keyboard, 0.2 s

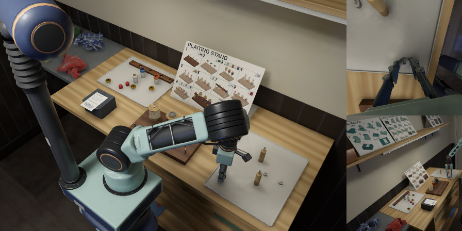R 191 1075 740, -1 100 0, -32 0 -95, 33. Base. Camera 1103, -1 71 71, 100 1 0

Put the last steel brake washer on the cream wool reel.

> x4
